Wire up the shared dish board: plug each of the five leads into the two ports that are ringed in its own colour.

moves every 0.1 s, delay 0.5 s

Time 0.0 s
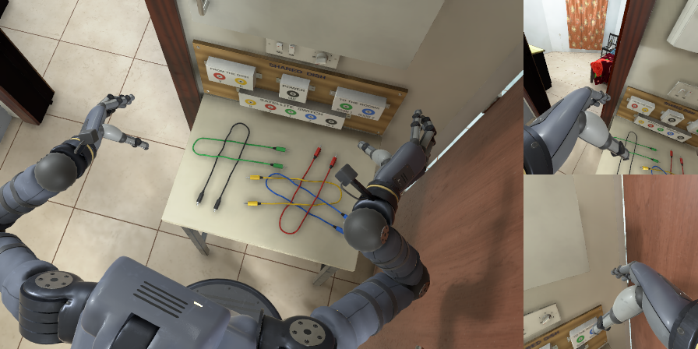C572 R555710346497557582584458533096t515488623i521606624m504606625r487607622l472604602e572764283 L425740365569567528536502407096t515512623i521394624m504394625r487393622l472396602e340759309

hold
B499500503
B496500509
B492500519
B488500529
R498499499 L498499498 B484499538
R498499499 B481499547
B477499554
L499500499 B474499560
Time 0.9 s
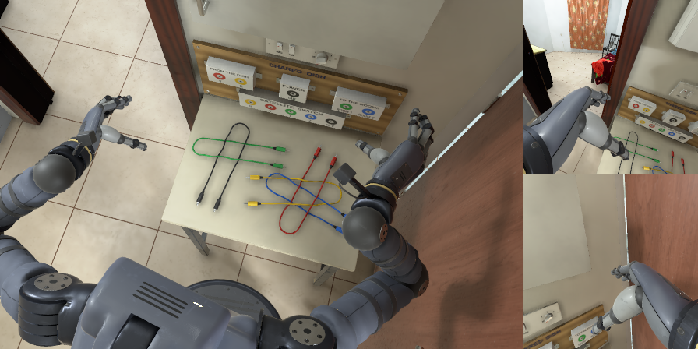C572 R551710348494557582583458536096t515488623i521606624m504606625r487607622l472604602e571764285 L420741362568567530539502408096t515512623i521394624m504394625r487393622l472396602e338759304

R500499499 B472498567
R499499499 B470498573
B468498576
B466498578
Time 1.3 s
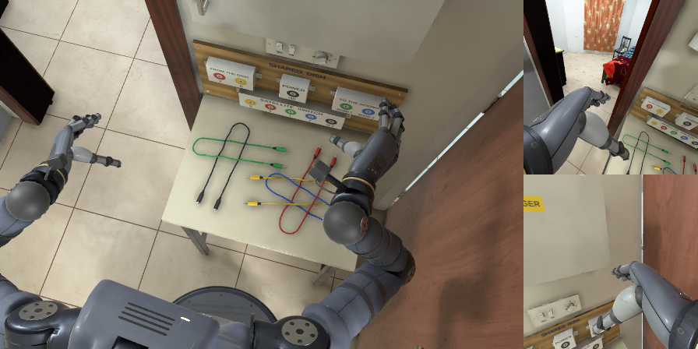C572 R536710352484557580578458546096t515488623i521606624m504606625r487607622l472604602e562764292 L404741350564567538550502413096t515512623i521394624m504394625r487393622l472396602e330759280

L501499499 B466497582
B465497583
B465497582
B466497579
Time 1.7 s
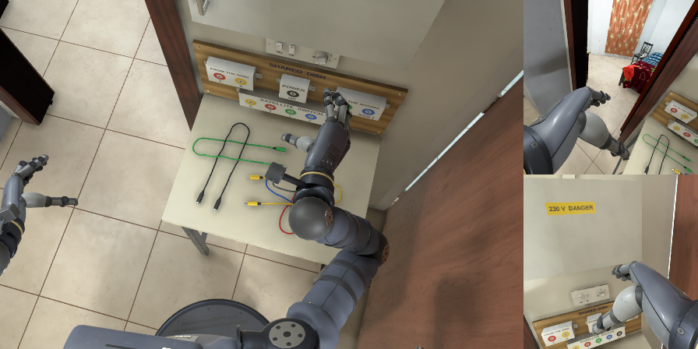C572 R509710354467557575567458562096t515488623i521606624m504606625r487607622l472604602e548764302 L381741324554567551567502426096t515512623i521394624m504394625r487393622l472396602e323759240

L501500500 B467497578
B468497574
B470498569
R501500500 B473498563
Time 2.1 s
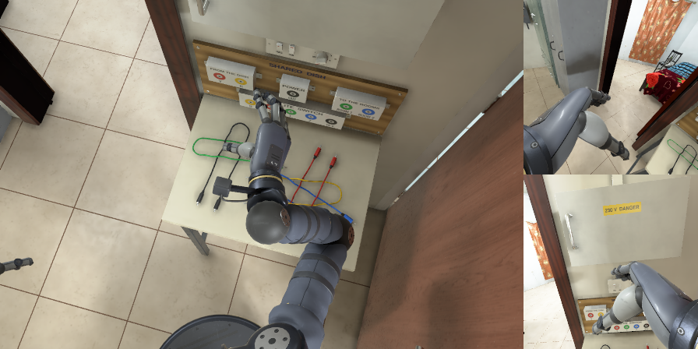C572 R478710349450557565549458576096t515488623i521606624m504606625r487607622l472604602e528764308 L361740289540567563583502445096t515512623i521394624m504394625r487393622l472396602e325759193

B476498557
B479498551
L500500502 B482499543
R501500501 B485499534
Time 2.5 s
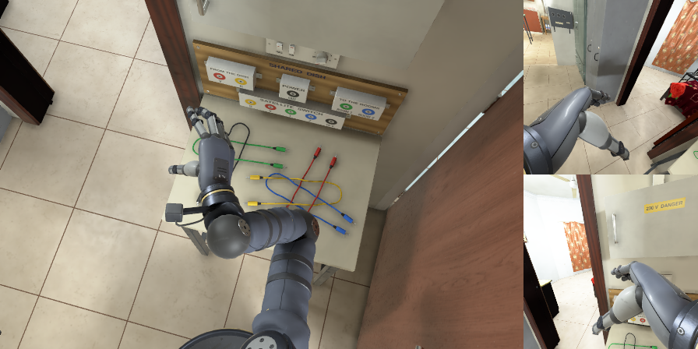C572 R451710338436557552531458585096t515488623i521606624m504606625r487607622l472604602e510764310 L352740253525567570594502465096t515512623i521394624m504394625r487393622l472396602e338759152

B489499526
R501501501 B493499517
R501501502 L500500502 B498499508
B505499503
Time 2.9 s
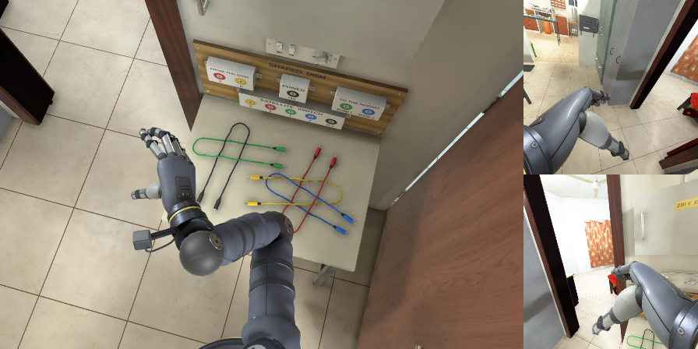C572 R435710327429557541517458589096t515488623i521606624m504606625r487607622l472604602e497764308 L350740228513567573598502480096t515512623i521394624m504394625r487393622l472396602e352759126

L500501502 B517499503
B531499505
B543500509
B552500512
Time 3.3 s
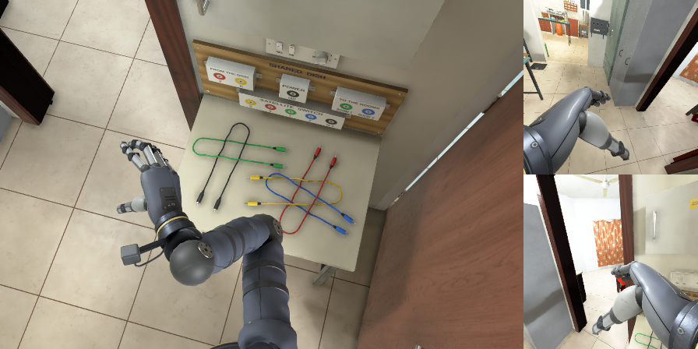C572 R431710323427557537513458590096t515488623i521606624m504606625r487607622l472604602e494764307 L350740219510567574599502485096t515512623i521394624m504394625r487393622l472396602e358759118

B559501511
B563501509
B564501509
B562501507
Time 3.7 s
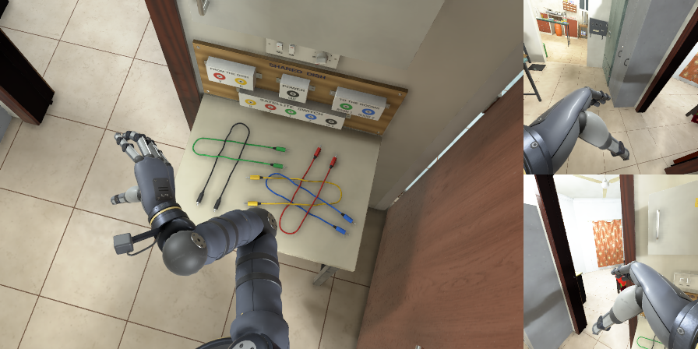C572 R423710331427557538513458590096t515488623i521606624m504606625r487607622l472604602e485764315 L342740227509567574599503485096t515512623i521394624m504394625r487393622l472396602e349759126

B558501507
B550501506
B540501505
B528501503
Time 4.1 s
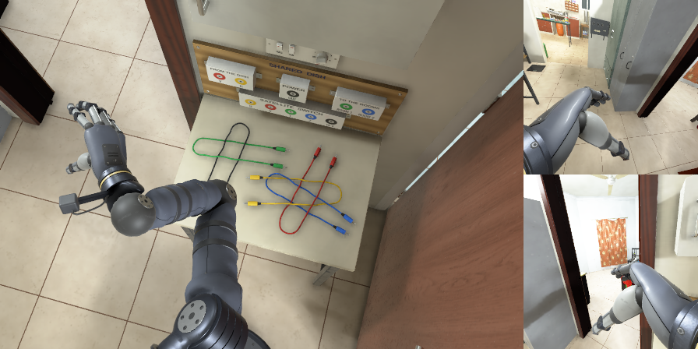C572 R399710347426557536511458590096t515488623i521606624m504606625r487607622l472604602e462764332 L320741241508567574599502487096t515512623i521394624m504394625r487393622l472396602e330759140

B516501501
L503498498 B505501497
B501501491
B502501484
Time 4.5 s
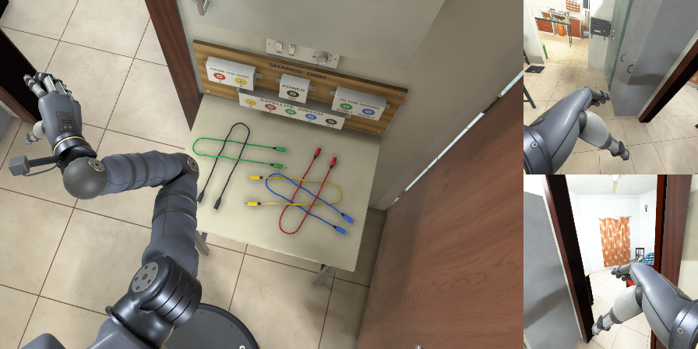C572 R378711360426558534509458590096t515488623i521606624m504606625r487607622l472604602e443764346 L302741253507567574599502489096t515512623i521394624m504394625r487393622l472396602e314759151

B504500477
B505500470
B507500464
R502500500 L501500501 B508500458
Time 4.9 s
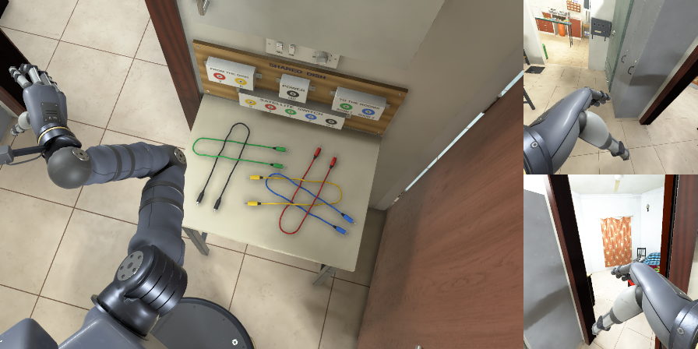C572 R376710362426557535510458590096t515488623i521606624m504606625r487607622l472604602e440764348 L299741256507567574599502488096t515512623i521394624m504394625r487393622l472396602e310759154

B509500451
B510500445
B512500440
B513500436
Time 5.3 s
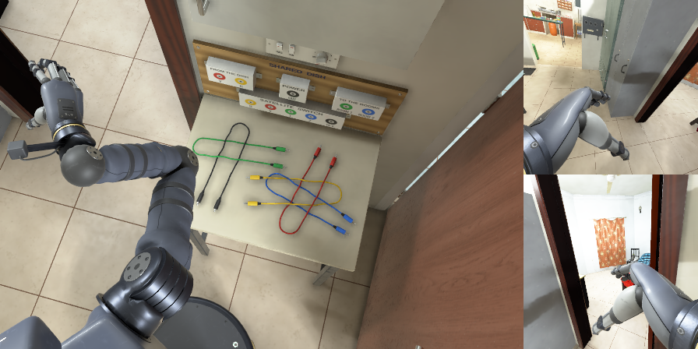C572 R386710367429557541517458589096t515488623i521606624m504606625r487607622l472604602e448764348 L301741267513567573598502480096t515512623i521394624m504394625r487393622l472396602e304759165

B514500431
R501500500 L501499501 B514500426
B515499421
R502500500 B515499418
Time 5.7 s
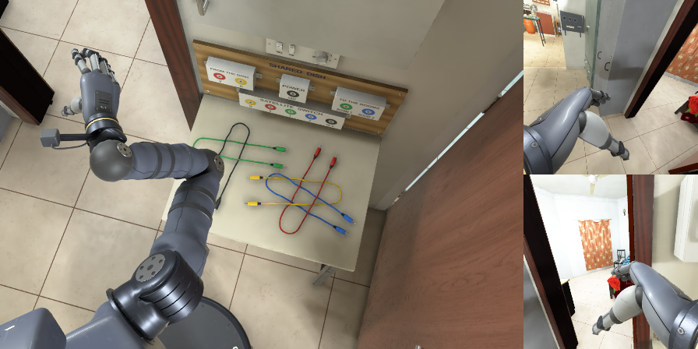C572 R407710374436557551531458585096t515488623i521606624m504606625r487607622l472604602e465764345 L306741289524567570594502465096t515512623i521394624m504394625r487393622l472396602e293760188

L501500500 B516499417
B516499415
B517499413
B517499412
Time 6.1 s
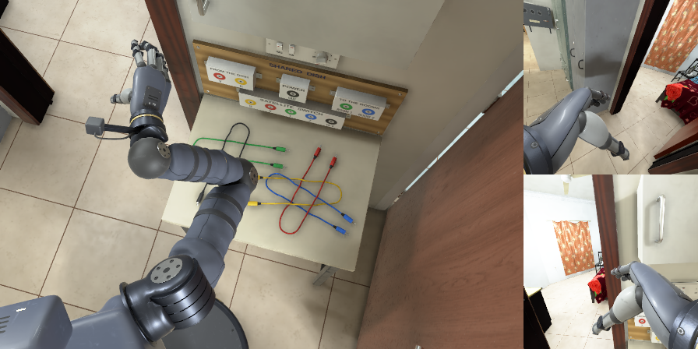C572 R435710378449557564548458577096t515488623i521606624m504606625r487607622l472604602e486764338 L319740317539567563584502446096t515512623i521394624m504394625r487393622l472396602e284760221

B517499413
B516499413
B516499415
B516499417
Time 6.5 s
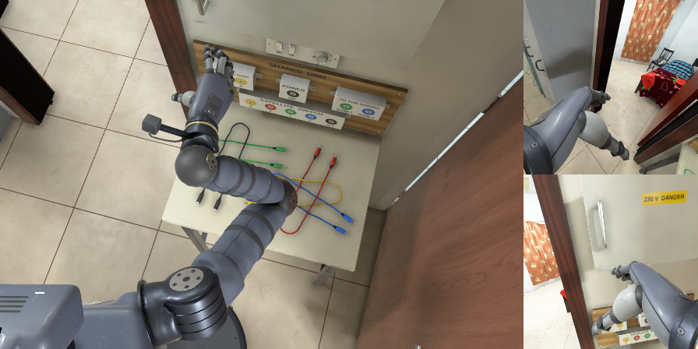C572 R473710375468557575567458561096t515488623i521606624m504606625r487607622l472604602e508764324 L344741348555567550566502425096t515512623i521394624m504394625r487393622l472396602e284760261

B516499419
B515499422
B514499426
B513499431
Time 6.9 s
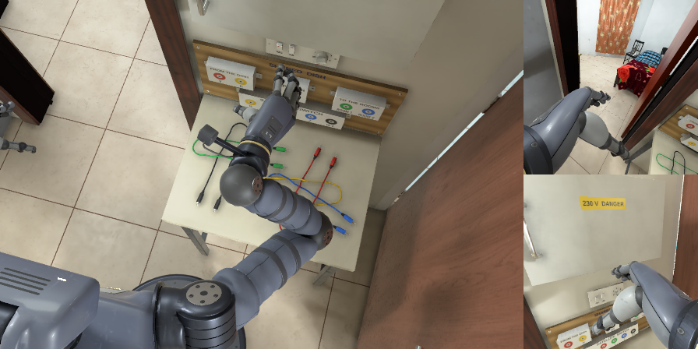C572 R501710365486557581579458544096t515488623i521606624m504606625r487607622l472604602e526764304 L369741367565567537548502412096t515512623i521394624m504394625r487393622l472396602e293760299

B512499436
B512499442
R499500500 B511499448
R499500501 L499500500 B509499455
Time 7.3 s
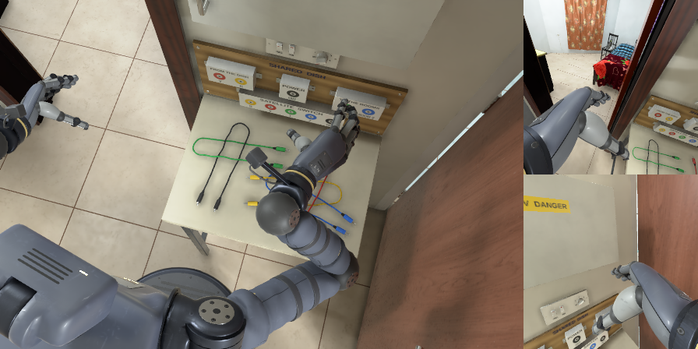C572 R527710348504557582587458525096t515488623i521606624m504606625r487607622l472604602e537764284 L399741380571567521526502404096t515512623i521394624m504394625r487393622l472396602e309760332

B507499461
B506500468
B505500475
R499499501 L499500500 B504500482
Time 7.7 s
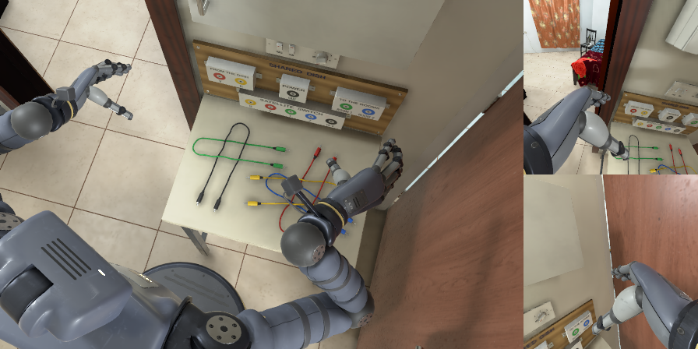C572 R544710331519557580590458509096t515488623i521606624m504606625r487607622l472604602e543764266 L424740385574567508509502400096t515512623i521394624m504394625r487393622l472396602e327760354

R499500502 L498500501 B503500489
hold
hold
hold
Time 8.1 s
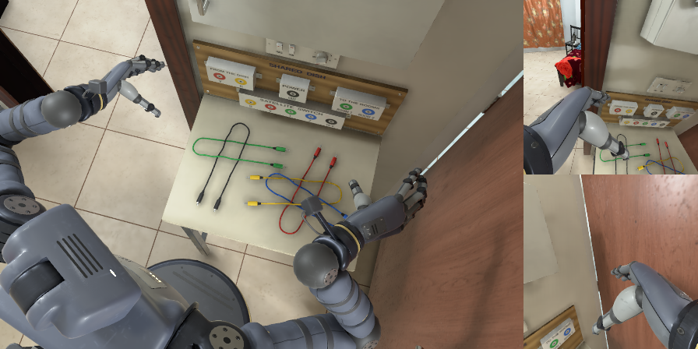C572 R552710320527557577591458500096t515488623i521606624m504606625r487607622l472604602e544764256 L438740386574567501499502400096t515512623i521394624m504394625r487393622l472396602e338760364

hold
hold
hold
R500503500 L500503500
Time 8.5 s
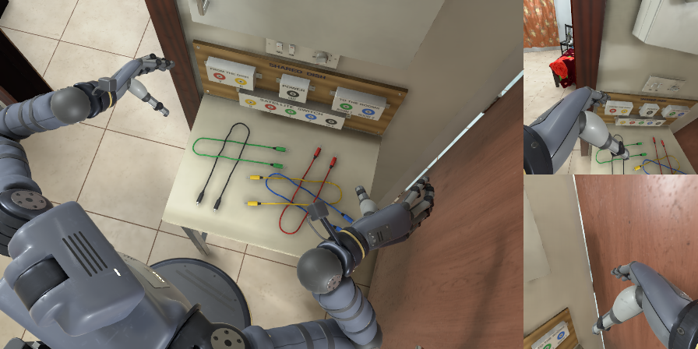C572 R553710319528557577591458498096t515488623i521606624m504606625r487607622l472604602e545764254 L440740386574567499497502400096t515512623i521394624m504394625r487393622l472396602e340759366

R500509500e500510500 L500509500e500509500
R500516500e501517501 L500516499e501517501
R500519500e501519502 L500519500e501521502
R500515500e501515501 L500515501e501516501
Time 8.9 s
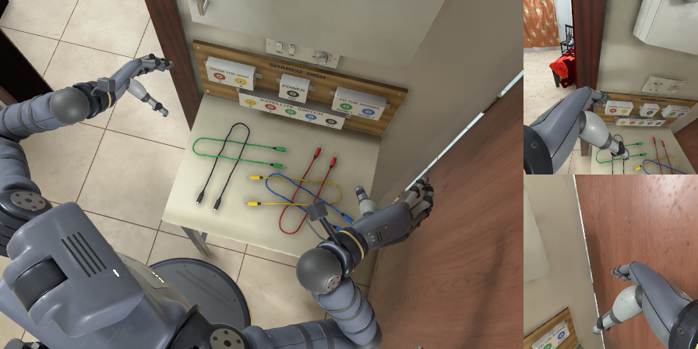C572 R553710319528557577591458498096t515488623i521606624m504606625r487607622l472604602e544764254 L440740386574567499497502400096t515512623i521394624m504394625r487393622l472396602e340759366

R500508500e500508500 L500508500e500508500
Le500502500
hold
hold
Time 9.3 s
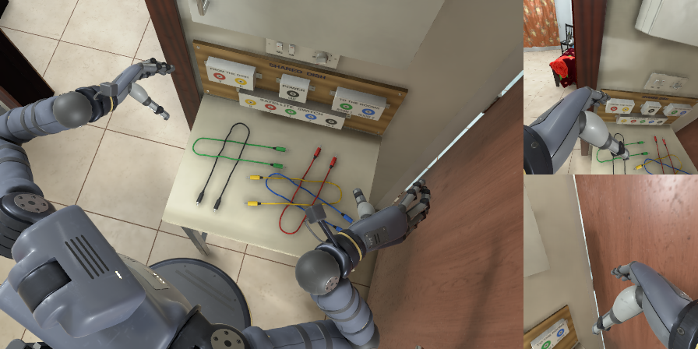C572 R553716319528557577591458498096t515488623i521606624m504606625r487607622l472604602e544770254 L440747386574567499497502400096t515512623i521394624m504394625r487393622l472396602e340765366

hold
hold
Li499500500m500505500r500501500
Li497500500m500529496r500518501l500505503
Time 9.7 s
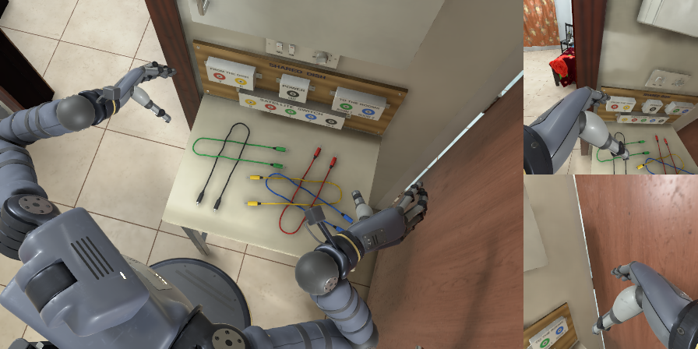C572 R553718319528557577591458498096t515488623i521606624m504606625r487607622l472604602e545772254 L440748386574567499497502400096t515512623i521394624m504394625r487393622l472396602e340767366

Li496500500m501553477r501547490l503533506
Li495500500m502552460r502562461l507560489
Lm502530456r502543450l507556460
Lr501516458l502528455
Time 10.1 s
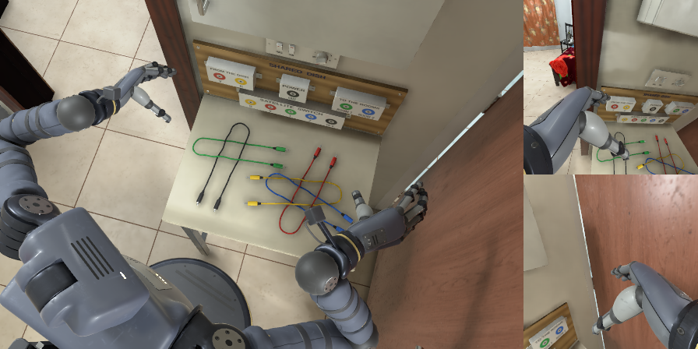C572 R553718319528557577591458498096t515488623i521606624m504606625r487607622l472604602e544772254 L440749386574567499497502400096t515512623i521394624m504395625r487393622l472396602e340767366

Lm500501489r501502481
Lm500500497l500498491
Lr500500498l501500496
Lr500500499
